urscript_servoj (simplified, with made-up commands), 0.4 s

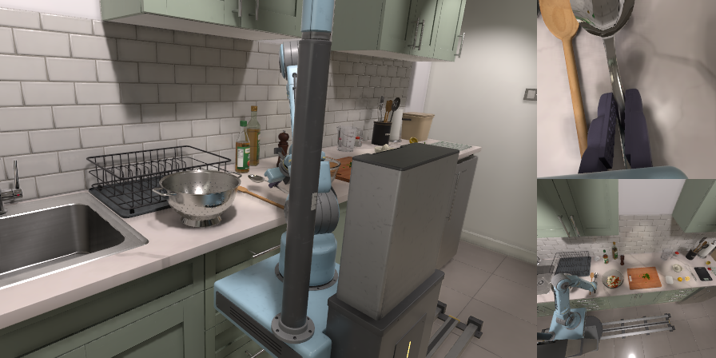R joints 25 22 -22 138 97 41 27, 423 -235 960, 65 -2 -76, -3 -100 0, 9. Torso joints 514. Base. Camera -441 653 1351, 68 -67 -29, -69 -72 5
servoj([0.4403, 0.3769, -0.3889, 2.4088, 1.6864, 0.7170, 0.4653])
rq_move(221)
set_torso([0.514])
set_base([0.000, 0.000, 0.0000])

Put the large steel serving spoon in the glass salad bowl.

servoj([0.4267, 0.1736, -0.4255, 2.2966, 1.1771, 0.6095, 1.0926])
rq_move(254)
